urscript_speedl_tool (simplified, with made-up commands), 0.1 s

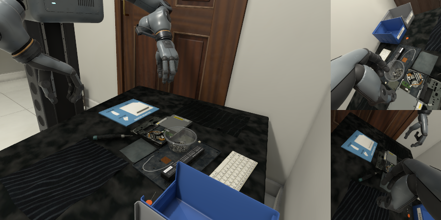R -281 239 532, 1 100 0, 75 -1 66, 27, tips 17 25 124, 26 69 125, 6 69 125, -15 69 121. L 9 221 743, 0 100 2, -39 -1 92, 45, tips 16 -16 124, 26 -78 125, 6 -76 124, -13 -40 66. Base. Camera 960, 3 44 90, 100 -7 0

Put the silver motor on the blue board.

right: speedl(in_tool([0.000, 0.000, 0.000, 0.00, 0.00, 0.00]), a=5)
right: rq_move(182)
right: set_thumb([0.000, 0.000, 0.000])
right: set_index([0.000, 0.000, 0.000])
right: set_middle([0.000, 0.000, 0.000])
right: set_ring([0.000, 0.000, 0.000])
left: speedl(in_tool([0.000, 0.000, 0.000, 0.00, 0.00, 0.00]), a=5)
left: rq_move(97)
left: set_thumb([-0.001, 0.107, -0.008])
left: set_index([0.011, -0.083, -0.014])
left: set_middle([0.000, 0.079, -0.155])
left: set_ring([0.000, 0.000, 0.000])
set_base([0.000, 0.000, 0.00])
